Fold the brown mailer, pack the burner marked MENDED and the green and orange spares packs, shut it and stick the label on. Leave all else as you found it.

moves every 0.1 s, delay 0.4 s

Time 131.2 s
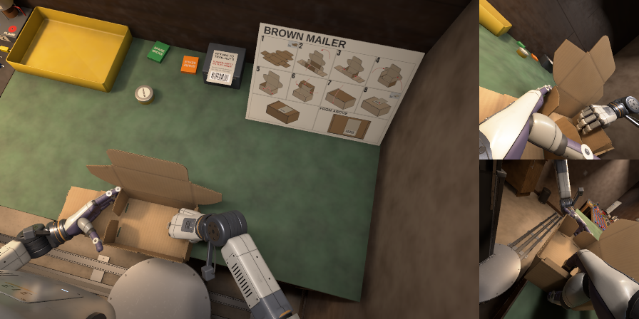C570 R466742280496600500402496518022t517520626i520551620m504564625r487550615l476548606e531676210 L421735288597506476476502403096t553530608i525362603m505356610r484362605l468376585e333686223

Rt512507498i501501500m501494498r500495498l500496499 Li500504504
Rt512505497i498497498m501491496r499492497l501494499
Rt512503497i497495498m501489495
Rt511501497m501488494r500497499
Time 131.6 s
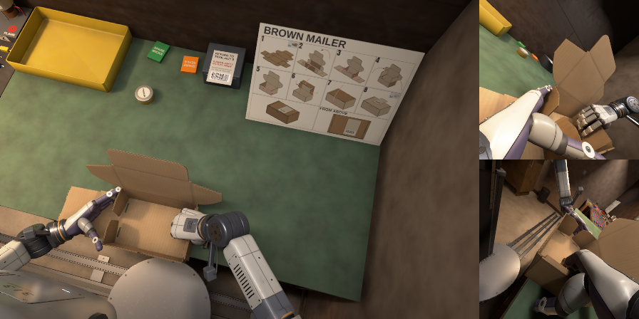C570 R467742281496600501402496519043t536500623i524560625m503558626r490565622l472562611e531675210 L421735288597507476476502403096t558529607i527361602m505356610r484362605l468376585e333686223

Rt511501497i499498499m501488494
Rt511501496
Rt511502495m500490494
R501500500500500501500t511502495m499492495
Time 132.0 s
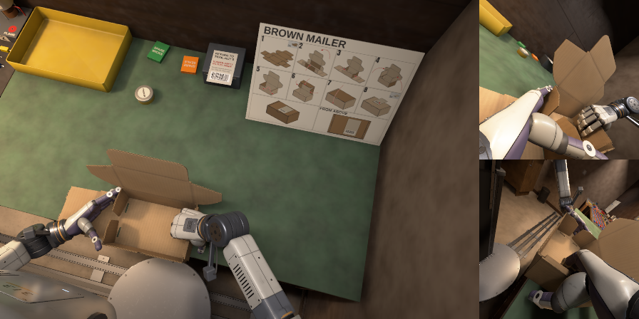C570 R467742281496600501402496519034t551506620i522557624m504555626r489558619l473556609e531675210 L421735288597507476476502403096t560529606i526361603m505356610r484362605l468376585e333686223

R501499500501500506500t510502495m499493495
R500498500503500511500t510502495m499494496
R499498500504501515500t510502494m500496497
R498498500503501516500t510502493m500498498
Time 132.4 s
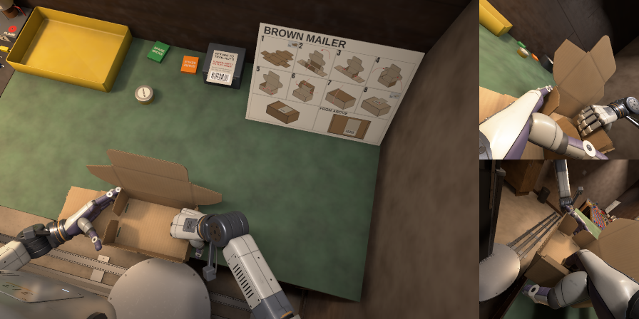C570 R467742281496600501402496519031t565508615i522556623m505553625r489557619l473556609e531676210 L421735288597507476476502403096t560529606i526361603m505356610r484362605l468377585e333686223

R498497500503500516500t508502494m501500501
R497498500503500515500t505501496m502503503
R498499501502500509500m502505504
Rm503505503
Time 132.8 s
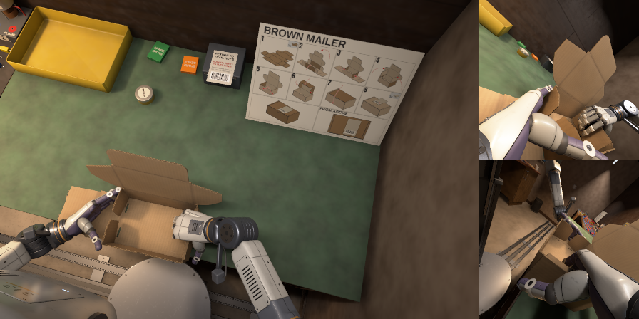C570 R466741280479598504404479519028t578510608i522556623m503552623r489557619l473556609e532675208 L421735288597507476476502403096t560529606i526361603m505356610r484362605l468377585e333686223

Rm501503502
Rm499499499
Ri499499500m498497498
Ri499498500
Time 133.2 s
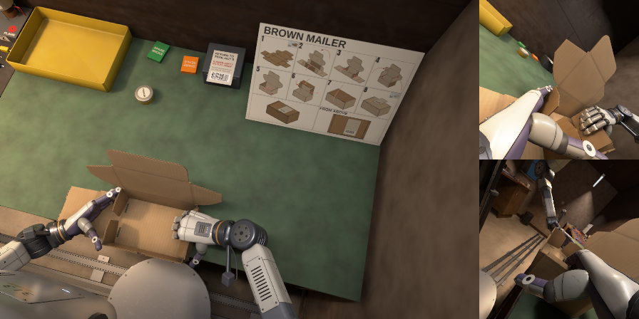C570 R465740280463593507409462518029t585512603i522556623m505556627r489557619l473556609e530676205 L421735288597507476476502403096t560529606i526362603m505356610r484362605l468377585e333686223

Ri499497499
R499500501m499496498
Rm499495497
Ri501499499m500497498
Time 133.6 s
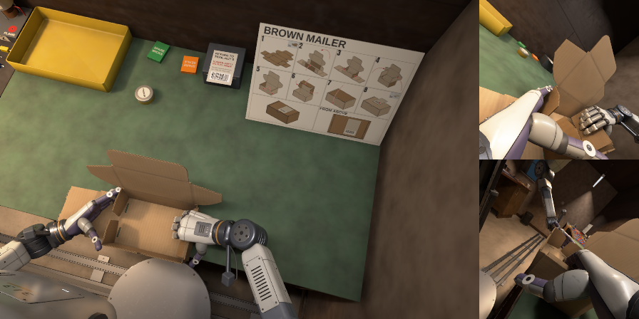C570 R465740280463593507409462518029t585512603i521556623m505556627r489557619l473556609e530676205 L421735288597507476476502403096t560529606i526362603m505356610r484362605l468377585e333686223

Ri501500499
Ri501502500m501500500
Rt499505500i498487493m501488493r500486493l503493497
Ri498486493m501486491
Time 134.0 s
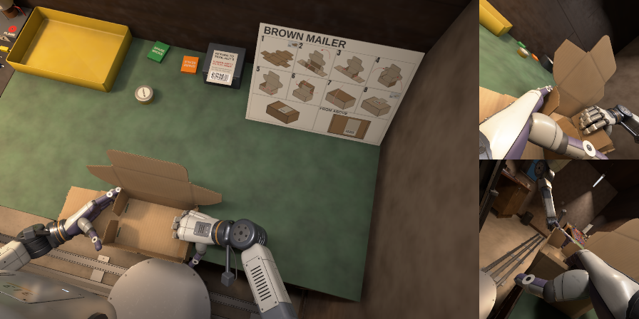C570 R464740280463593507409463518027t585512603i521554623m503554625r489557619l473556609e530676205 L421735288597507476476502403096t560529606i526362603m505356610r484362605l468377585e333686223

Ri499486492r501487492l502494497
Ri499487491r502488491l501497497
Ri499487491r502488491l501497497
Ri498488491r501489490l501497497
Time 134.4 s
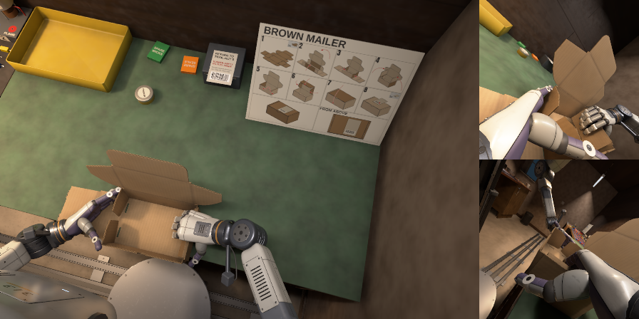C570 R464740280463593507409462518020t584514603i520549620m504549622r489550616l475552608e530676205 L421735288597507476476502403096t560529606i526362603m505356610r484362605l468377585e333686223

Rt500499500i498488490r503489490l501497497
Rt500496500i499488490m500497498l501497497
Rt502497499i500489490m500495496r502491491l501497497
Rt503500498i500490491r501493492
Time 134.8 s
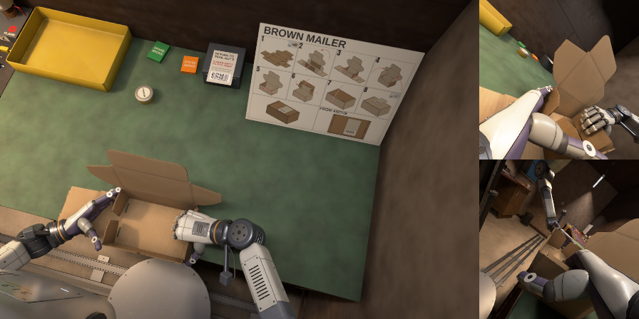C570 R463740280463593507409462518010t584516603i520541615m505542617r489541611l477547604e529676205 L421735288597507476476502403096t560529606i526362603m505356610r484362605l468377585e333686223

Rt502501499i501492493m500495496r500495494
Rt499503501i500494495m500496496r500498495
Rt497503502i500495497r500500497
Ri499497499r500501499 Lt475502507i499495494
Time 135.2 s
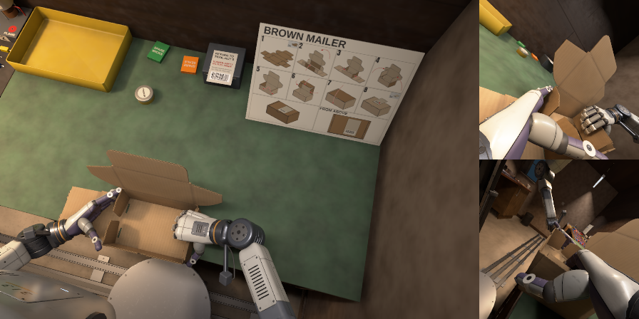C570 R463740280463593507409462517010t585513602i520538612m505538615r490538607l478543600e529676206 L421735288597506476476502403096t560529606i526362604m505356610r484362605l468377585e333686223

Rt496500503i500499501r500501502 Lt470502508
Rt496498503i500499500r500501503 Lt470501507
Rt499497501i500499499r500500503 Lt468499502i500500499
Rt503499498i500498497r500499503 Lt472497500i500502502
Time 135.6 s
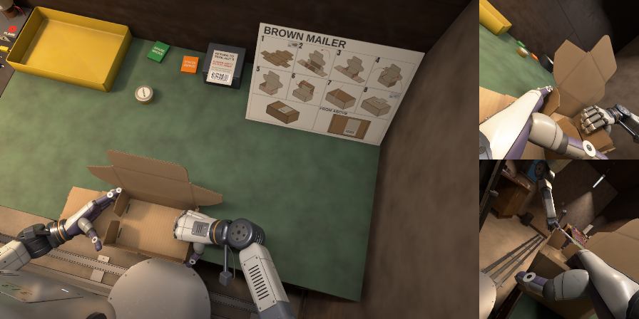C570 R463740280463593507409462518008t586515602i520538613m505538614r490540606l478543600e529676205 L421735288597506476476502403096t559529606i526362604m505356610r484362605l468377585e333686223

Rt503502499r500497501l501500499 Lt488499500i500502503
Ri500498496r501496498 Lt503499501
Rt499503500i499497496r501496495l500500498
Rt498502500i499496496r501498496l500501499 Lt505501500
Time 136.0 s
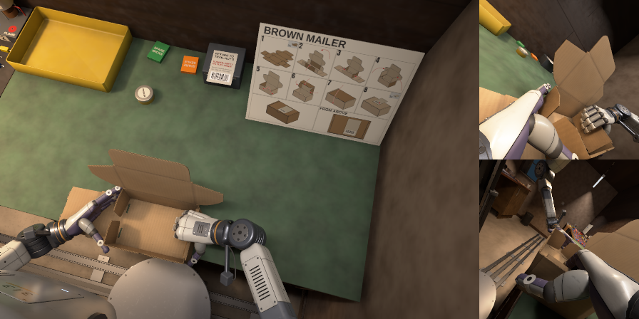C570 R464740280463593507409462518012t583513604i520540615m505540615r489541610l478543600e530676205 L421735288597507476475502403096t518530615i525359599m505356610r484362605l468376585e333686223

Ri499495498r500500497 Li501500500
Rt498499501i499495499r500500497l500500501
Rt498497502i499494499r500500497
Rt501496500i500495499r500499497
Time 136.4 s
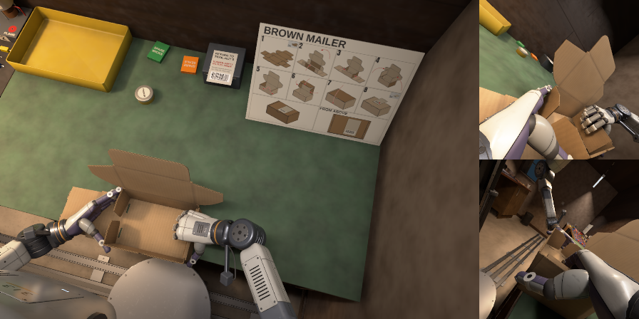C570 R464740280463593507409462518009t585515603i520540613m505539615r489540610l479543598e530676205 L421735288597507476475502403096t515529615i525360601m505356610r484362605l468376585e333686223

Rt507493494i501513507m500513509r498512508l497511506
Rt506496494i502514508m500514509r500512508
R502501500t503498497i503514507m500514509r499513508l497511505
Rt499501500i505515505m501515507r496510506l498507503
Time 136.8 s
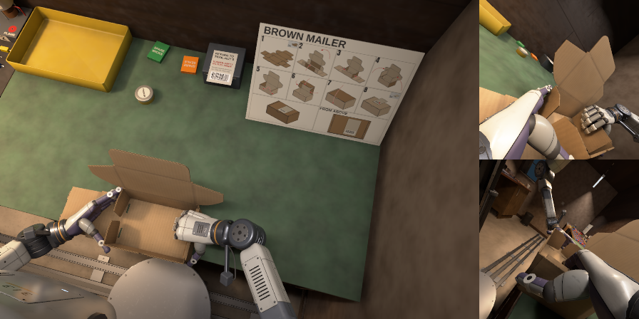C570 R464740280463593507409462518011t584513604i520539615m505539615r490541607l478543599e530676205 L421735288597507476475502403096t516530615i526360601m505356610r484362605l468376585e333686223

Ri507515504m501516506r497505504l498505503
Ri506513504m501512505r497503503l499504502
Ri500501501m500498500r498500502l499504502 Li500497496
Ri496494499m499491497r498498502 Li500495494
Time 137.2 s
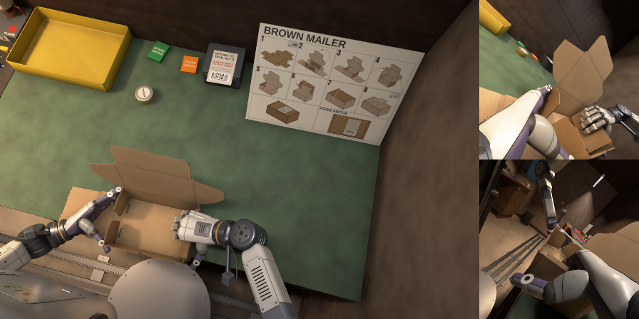C570 R465740280463593507409462518030t589509599i522554623m505554625r489554616l475555605e530676205 L421735288597507476476502403096t516530615i526360601m505356610r484362605l468376585e333686223

Ri496492498m499490497r499497502
Ri498495499r500496500 Li500499498
Rm500495498r502496498 Li500503503
Rm500494497r503498497 Li500505505
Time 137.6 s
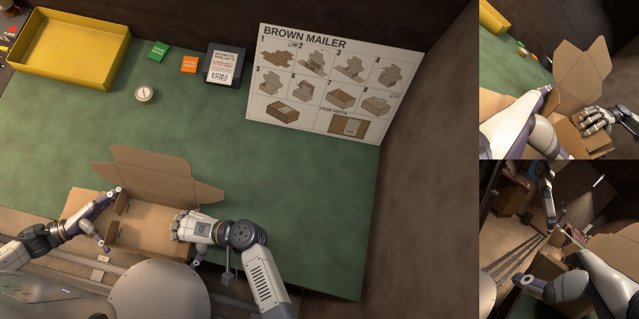C570 R465740280463593507409462518040t588510599i527566627m506564629r485559621l473561608e530676205 L421735288597507476475502403096t516530615i526359600m505356610r484362605l468376585e333686223

Rm500493496r503501498
Rm500494497r503503498
Rr500503499 Li500501501
Rm500496499r499501501 Lt503499501i499502503
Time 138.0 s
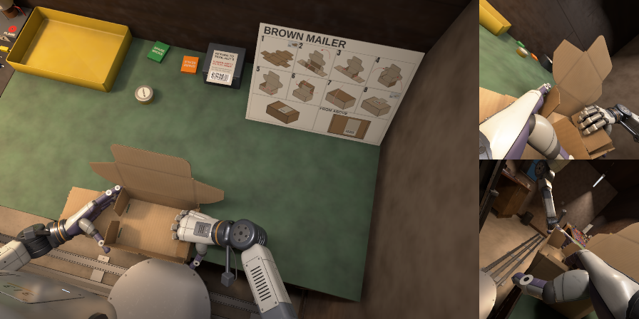C570 R464740280463593507409462518033t588510599i524559625m505557627r485556621l472561609e530676205 L421735288597507476475502403096t516530615i526358599m505356610r484362605l468376585e333686223

Rm500498500r498500501 Lt499491505i499504505
Rm500499500 Lt499490505i499505505
Rm500501500r499499500 Lt497484507i499505505
Rm500502500 Lt498479508i500502502
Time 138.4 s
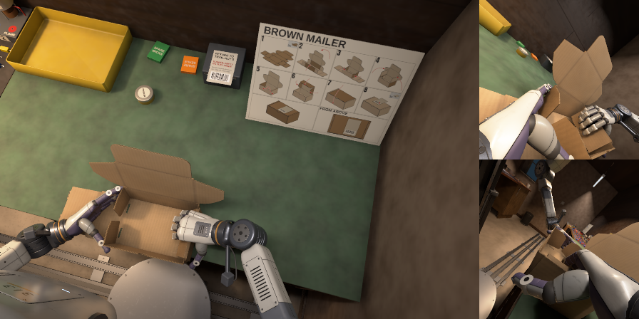C570 R464740280463593507409462518032t588510599i524559625m505555626r487559619l473562609e530676205 L421735288597507476476502403096t516530615i526360601m505356610r484362605l468376585e333686223

Rm500502500 Lt496474508i501501500
Lt494477506i502497496
Lt492483504i503496495
Rm499498500
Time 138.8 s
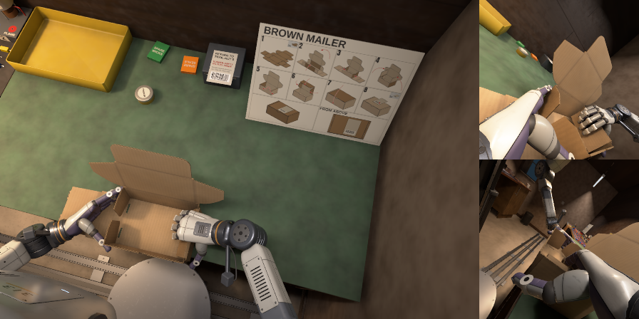C570 R464740280463593507409463518033t588510599i524559625m505556627r486558620l473562609e530676205 L421735288597507475475502403096t516523619i525361602m505356610r484362605l468376585e333686223

Rm499496500 Lt479506494i499504504m499500501r500501500
Rm500494499 Lt479506495i498504505m499501502
Rm501494498 Lm499502503r501502501
Lt491498498i498504504m500502501
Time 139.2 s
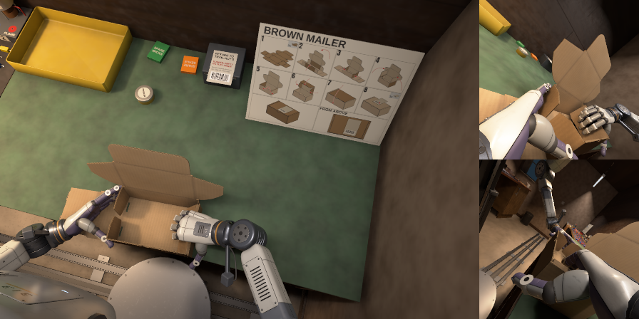C570 R464740280463593507409463518034t588510599i524559625m505558627r485558620l473562609e530676205 L420735288597507475475502403096t515513622i527357597m505356610r483362605l468375583e332686223

Rm501498498 Lt492497498i498506506r500500501
Rm501501498 Lt494500497m501501499r500499500
Rm501504499 Lt491495499i500501501m500499499
Rm500505500 Lt488493498i500501501
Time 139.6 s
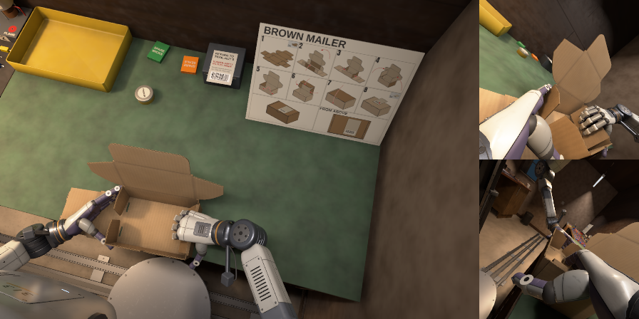C570 R464740280463593507409463518032t588510599i524559625m505554627r485558620l473562609e530676205 L420735288597507476476502403096t495519617i527359600m504356611r484363605l468376584e332686223

Rm498505502 Lt492494500
Rm497502502 Lt493494499i499503502
Rm498499501 Lt497495500i499504503
Rt497504503i499502500m500501500r500503500l500503500 Lt499494501i499505504
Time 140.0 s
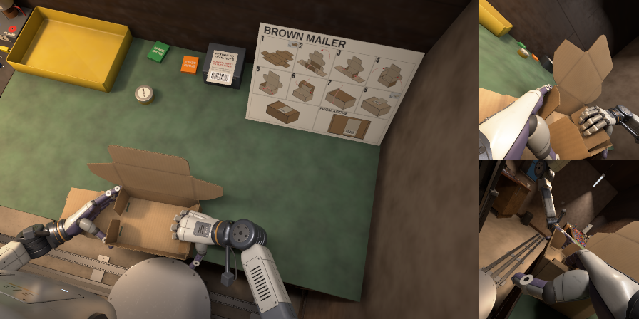C570 R464740280463593507409463518033t588510599i524559625m506557625r485558620l473562609e530676205 L420735288597507477477502403096t486517614i526360601m504356610r484363605l468376584e333686223

Rt495507504i497508500m500508499r500508499l500513501
Rr502508499l500513501
Ri498508500m501508499r500508499l500511500
Ri500508500m500508498r499510500
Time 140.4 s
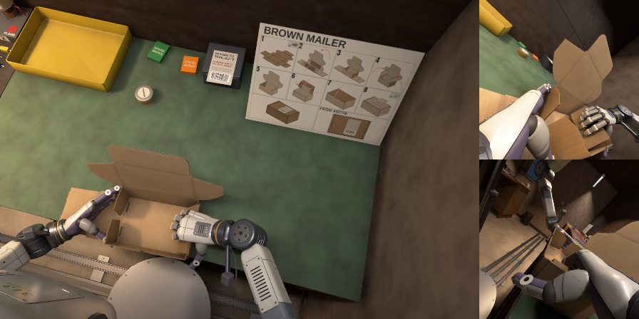C570 R464740280463593507409463518034t588510599i524559625m504559627r485558620l473562609e530676205 L420735288597507476476502403096t477513612i526360601m504356610r484363605l468376584e332686223

Rm500507499r498508500
Ri500504500m500504499r498505501
Rm500501500
Ri500501499
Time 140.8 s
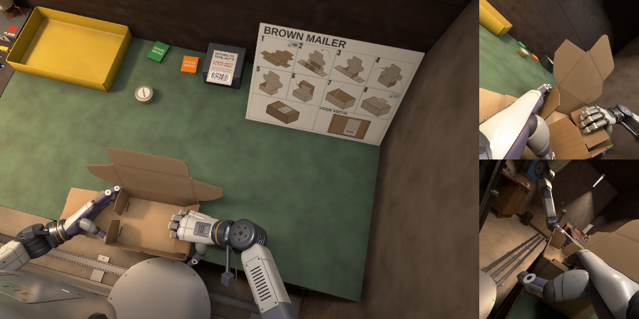C570 R464740280463593507409463518037t583516603i521568625m504569626r486568619l473575610e530676205 L420735288597507476476502403096t478512612i526361601m504356610r484363605l468376584e332686223

hold
Ri499500500
Ri500500501
Rm500499501
Rm500498501
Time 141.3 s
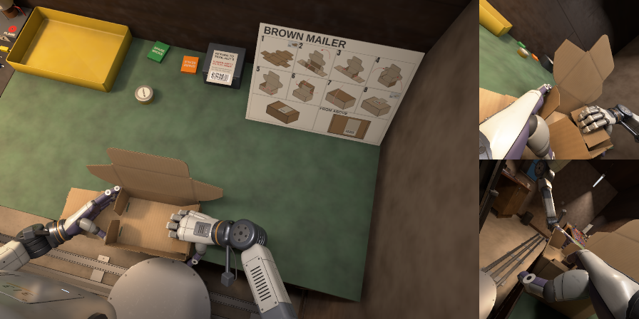C570 R464740280463593507409463518042t583517603i521574625m504574625r484575620l472577609e530676205 L420735288597507476476502403096t478512612i526361601m504356610r484363605l468376584e332686223

R501501502499500496500i500499500
R504502502498499489500
R506502503497499485500m499499499
R506502504497499484500
R506503504497499485500m499498497
R507503504497499484500i500498499
R507504503497500488500i500495498m501495497
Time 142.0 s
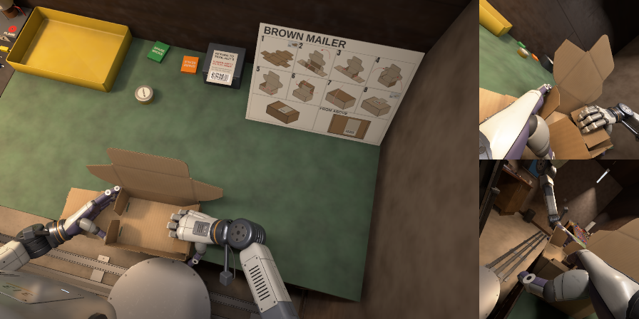C570 R465740280470595506407469518042t583517603i521574626m504574626r484575620l472577609e531675206 L420735288597507476476502403096t478512612i526361601m504356610r484363605l468376584e332686223

R507504503i499492498m501492499r500499499
Ri499488498m501490500r501498499
Ri499488499m501492502
Rm500492502r501497499
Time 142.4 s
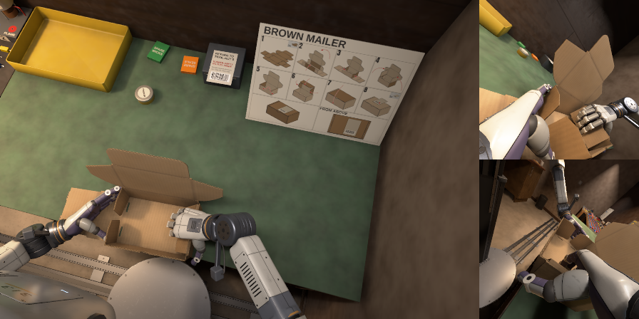C570 R468741281491600502402491517045t583517603i521577626m503577624r484575620l472577609e533674211 L420735288597507476476502403096t478511612i526361601m504356610r484363605l468376584e332686223

Rt494504505i499494500m500498502r500502499l500504500
Rt481511512i499505500m500507500r499512500l501506500
Ri499511499m500509498r499514501
Rt483507509i499509498m500507497r499509500l500505500
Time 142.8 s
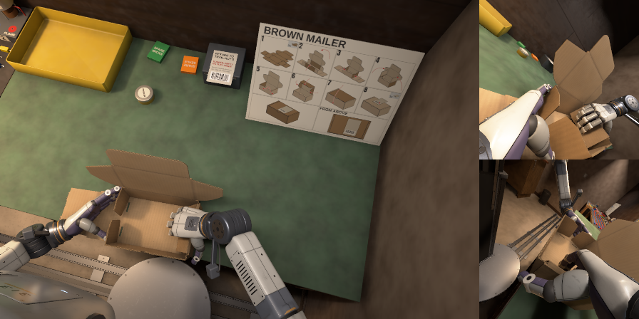C570 R468741281495600501402495517044t583517603i521576625m505576626r484575619l472577609e533674212 L420735288597507476476502403096t478511612i526361601m504356610r484363605l468376584e333686223

Rt484502507i499508498m500507497r500501500
R501502501500500499500t484500506i500503499m500502498r500497500
Rt483500505i501497500m499496499
Rt483500504i502493501m499490502r500496500
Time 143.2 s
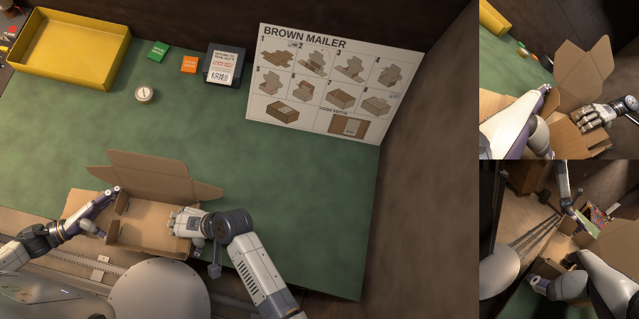C570 R469741281495600501402495517044t566526614i521585625m505585625r484586619l473582609e533674212 L420735288597507476476502403096t478511612i526361601m504356610r484363605l468376584e333686223

Rt483500503i501493501m499493503r500494500
Rt483501502i501492502m500493503r500494500
Rt483501501i500492502m501492503r500499500
Rt483502500i500492502m501491502r500502500
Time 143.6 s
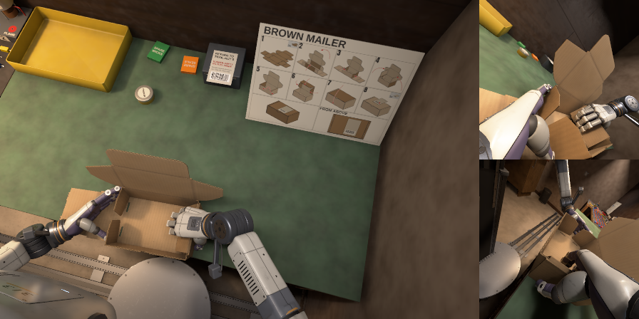C570 R469742282496600501402496517046t546527622i521588624m504587623r483585619l472585609e533674212 L420735288597507476476502403096t478511612i526361601m504356610r484363605l468376584e332686223

Rt481504499i499492501m501491500
Rt481507497i499493499m501493498 Lt508505502i500501502m500499499r500499499l499500499
Rt483510495i498501499m501499498 Lt516514500i500505506l499499499
Rt490511495i498507498m500504497 Lt515519496l498498498
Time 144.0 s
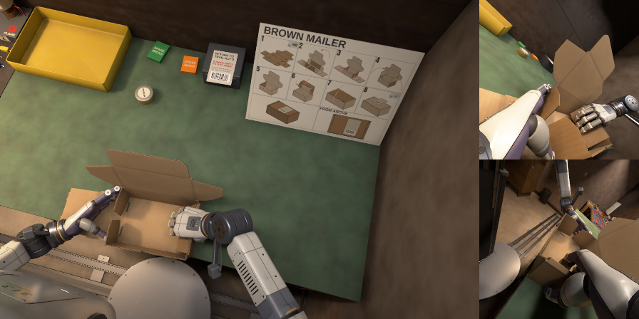C570 R469741282496600501402496517041t524527625i522582626m504582627r484582619l472585609e533674212 L420735288597507476476502403096t478511612i526361601m504356610r484363605l468376584e332686223

Rt501509497i499507498m500505497 Lt512516495l497498497
Rt514508499i500507497m499503497 Lt510508498i499507506l496499498
Rt519497503i502493500m500494501 Lt509501502i499507506l495500499
Rt520496503i502491501m499491502r500498500 Lt509498503l494500499
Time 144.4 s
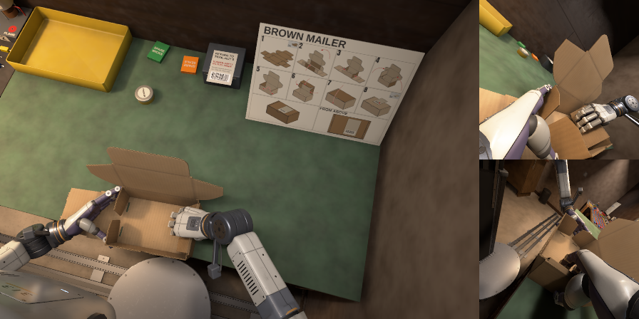C570 R469741282496600501402496517039t503529623i521583626m505583627r484584619l472585609e533674212 L420736288597507476476502403096t489519614i526361602m504355609r484362605l469376584e333686223

Rt520497501i501493501r500497500 Lt508499502l493500500
Rt513500500i500494501m500490502r500498500
Rt501503499i499494500m500490500r499500500
Rt484506498i499494500m501490499r500501500
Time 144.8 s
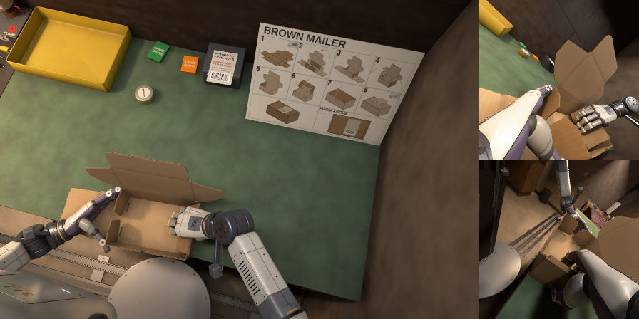C570 R470742282496600501402496517042t516529624i521586624m505586625r484585619l472585609e534674212 L420735288597507477477502403096t501530611i526363604m504355609r484362604l468376583e333686223

hold
Rt488502500i500502500m500502498
Rt494502500i501503499m500504497 Lt504499502i501497497l500500501
Rt495503500i501504499m500506497 Lt505502501i501496496l501500501
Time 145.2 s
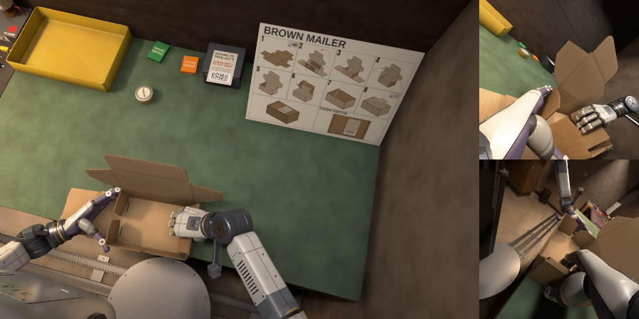C570 R469741282496600501402496517039t529527625i521581625m504581627r483583619l472585609e533674212 L420735288597507477477502403096t508529613i525364605m504355609r484362604l467375583e333686223

Rt497505499i501501499m501502497 Lt505502501i501494494l501501501
Rt500506498i500498500m501498499 Lt509503499l499500499
Rt501504498i500494501m500496501 Lt516503498i501500500l496497496
Rt501502498i499491501m499495502 Lt517503498i500503503l494498496
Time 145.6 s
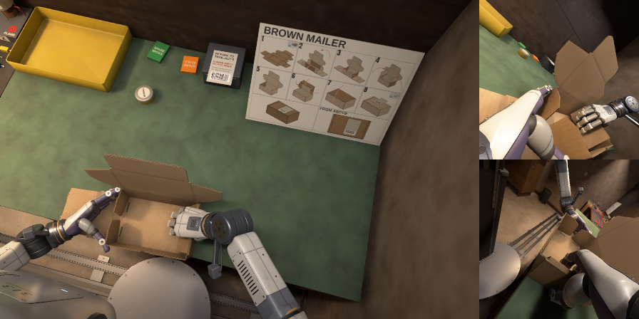C570 R469742282496600501402496517041t514528625i521584625m504585625r484584619l472585609e533674212 L420736288597507477477502403096t510529614i526362603m504355609r484362604l468374583e333686223

Rt501499501i499497501m499497502 Li499504504l493499497
Rt501498501i499497500m500496502 Li499507506l492499497
Rt502500501i500496500m500495502 Li499509509l492500499
Rt503502500i500495499m500494501 Li499511510l493501501
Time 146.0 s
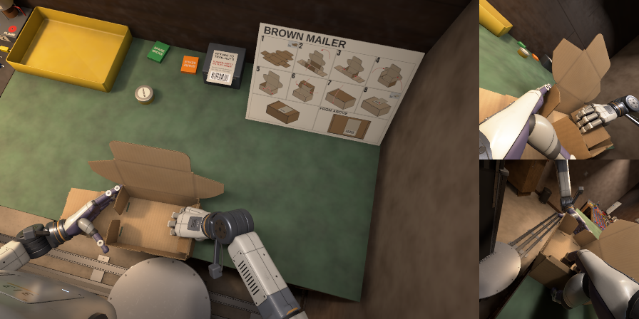C570 R470742282496600501402496517039t513530624i522584625m505585624r484584619l472585609e533674212 L420736288597508476476502403096t524532614i526358599m504355609r484362604l469374581e332686223

Rt503505499 Li500509508l494503504
Rt503507498m500496499 Li500509508l495504506
Ri500498499m500497497
hold
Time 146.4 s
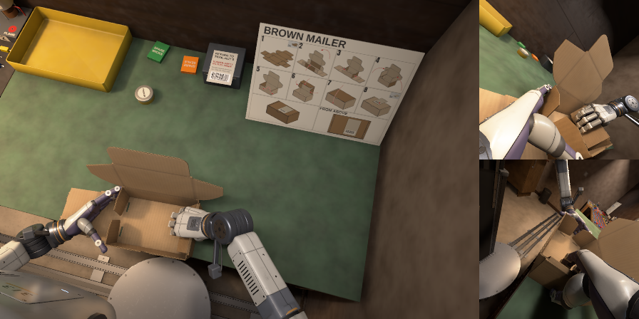C570 R469741282496600501402496517039t514528625i521582625m504582627r484584619l472585609e533674212 L420735288597507476476502403096t532531614i525361602m504355609r484362604l467375582e332686223

Rt501499500i500502501m500501499 L500503499
Rt501499501 L502500498
Ri500499502m500501501 L505499498497499498500
Rt501503500m500499501 L507500499497497498500i501492492l502496495
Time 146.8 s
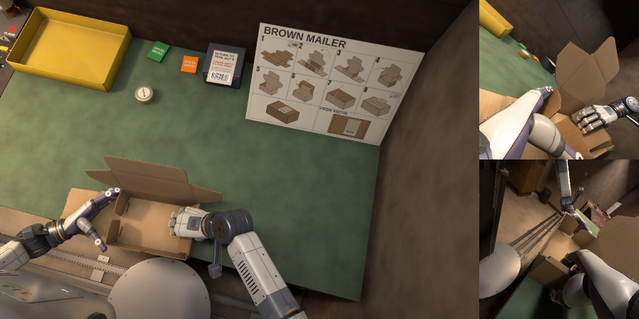C570 R469742282496600501402496517037t515529624i521582624m505582625r484584619l472585609e533674212 L420735289597507477477503403096t532531614i526366607m504355609r484362604l467377586e333686223

Rt501506499i500497501m500498502 L508501500497497499500i501493493l503496494
Rt501507497i500496499m500498500 L509502500498497499500i501493493
L507504501t500502498i501495494l500497495
Rt500504499i500502498m500500498 L504506501i500499499l499497495
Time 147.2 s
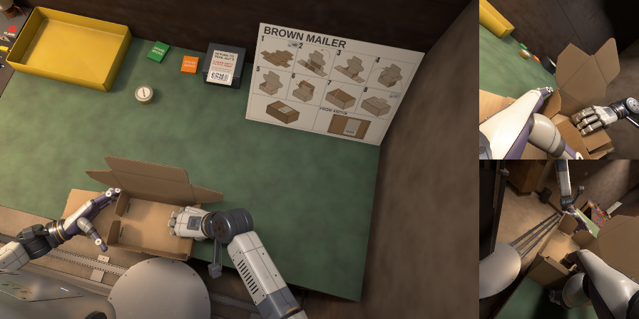C570 R469742282496600501402496517042t516526625i521583626m505584625r484584619l472585609e534674212 L421735289598507479479502402096t532531614i525368609m504355609r484362604l465378587e333686222

Rt501507499i500503498 L503507501i500502502
Rt501511499i500503498 Lt495499502l499497495
Rt503516497i500501500 Lt492496503l498497495
Rt504520496i500499501m500499501 Lt491496503i500501501l496497496
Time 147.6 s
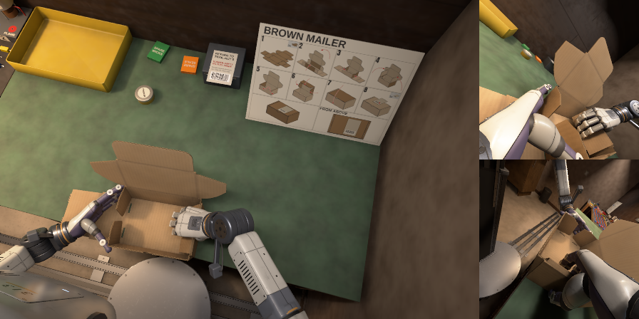C570 R470742282497600501402497517041t516526624i521581625m505582626r484584619l472585609e534674212 L423735289598507482482501402096t533533612i526358599m504355609r484362604l469375583e336686220

Rt504520495m500497501 Lt492496503l494497496
Rt503518495m500496502
Rt503515496m500495501 Lt490499501l498500500
Rt502512496m500494500 Lt485498500l496499498
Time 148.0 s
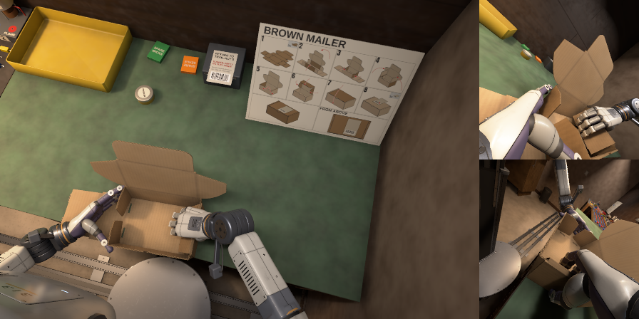C570 R470742282497600501402497517042t515527625i521584624m505584625r484584619l472585609e534674212 L423736289598509483482501402096t529532613i526361602m504355609r484362604l469374582e336686220

Lt486498500i500501501l495498496
Lt491497501l493498496
Lt501499501i500502502m500503502r500502502l489499497
Lt504499502i499506506m500511508r501507505l489499497
